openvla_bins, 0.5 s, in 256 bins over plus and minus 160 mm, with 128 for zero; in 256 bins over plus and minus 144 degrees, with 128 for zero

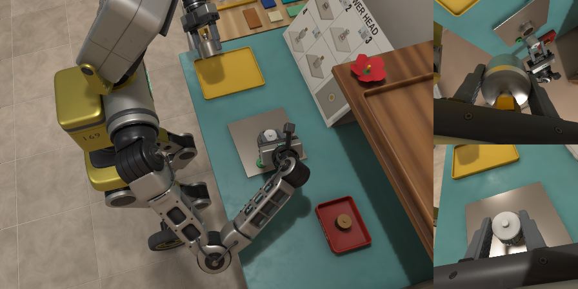R 159 -28 1052, -15 -46 88, 98 -21 5, 39. L -21 -290 1081, 31 94 16, 74 -13 -65, 58. Base. Camera 1034, -5 -44 -90

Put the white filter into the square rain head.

125 116 143 128 128 128 0 128 128 128 128 128 128 112 128 128 128
